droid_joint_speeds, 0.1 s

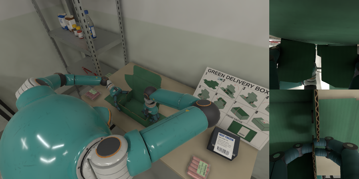R joints 91 48 -94 108 -99 67 -10, 410 -104 814, 0 0 -100, 1 -100 0, 0, tips 0 -9 129, 12 6 130, -12 7 129. L joints 43 56 -53 88 -41 51 -7, 423 103 819, -4 -93 -36, 100 -4 -1, 126, tips 0 89 135, 12 -72 146, -12 -80 141. Torso joints 470. Base. Camera -14 -390 1573, 53 49 -70, 63 -78 -7

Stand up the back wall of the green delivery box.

[0.00, 0.00, 0.00, 0.00, 0.00, 0.00, 0.00, 1.00, 0.000, 0.000, 0.000, 0.000, 0.000, 0.000, 0.000, 0.000, 0.000, 0.01, -0.02, -0.02, -0.03, -0.01, 0.01, 0.01, 0.00, 0.000, 0.000, 0.000, 0.000, 0.014, -0.003, 0.000, 0.000, 0.000, 0.000, 0.000, 0.000, 0.00]
